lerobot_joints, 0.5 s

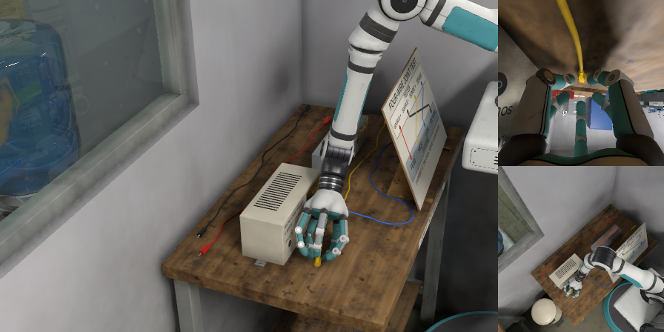R joints -24 55 112 -83 -44 -25, 445 364 35, -7 72 -69, -73 44 53, 42, tips 0 -29 146, 28 -9 147, 17 23 146, -17 23 146, -27 -9 147. Torso joints 756. Base. Camera -12 1611 1069, 38 -77 -51, -91 -42 -5
{"j1.pos": -24.4, "j2.pos": 54.7, "j3.pos": 112.3, "j4.pos": -83.5, "j5.pos": -43.5, "j6.pos": -25.5, "grip.pos": 26, "thumb_x.pos": 0.0, "thumb_y.pos": -29.0, "thumb_z.pos": 146.4, "index_x.pos": 27.6, "index_y.pos": -8.8, "index_z.pos": 146.6, "middle_x.pos": 16.7, "middle_y.pos": 22.9, "middle_z.pos": 146.1, "ring_x.pos": -17.3, "ring_y.pos": 23.4, "ring_z.pos": 146.4, "little_x.pos": -27.3, "little_y.pos": -8.9, "little_z.pos": 146.6, "t1.pos": 756.2, "forward.pos": 0.0, "left.pos": 0.0, "turn_left.pos": 0.0}

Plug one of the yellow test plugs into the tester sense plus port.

{"j1.pos": -24.2, "j2.pos": 56.3, "j3.pos": 111.3, "j4.pos": -83.2, "j5.pos": -43.4, "j6.pos": -26.5, "grip.pos": 18, "thumb_x.pos": 0.0, "thumb_y.pos": -20.9, "thumb_z.pos": 146.4, "index_x.pos": 19.2, "index_y.pos": -6.7, "index_z.pos": 146.8, "middle_x.pos": 11.7, "middle_y.pos": 16.9, "middle_z.pos": 146.1, "ring_x.pos": -12.2, "ring_y.pos": 17.3, "ring_z.pos": 146.4, "little_x.pos": -19.1, "little_y.pos": -5.8, "little_z.pos": 146.6, "t1.pos": 756.2, "forward.pos": 0.1, "left.pos": 0.0, "turn_left.pos": 0.0}
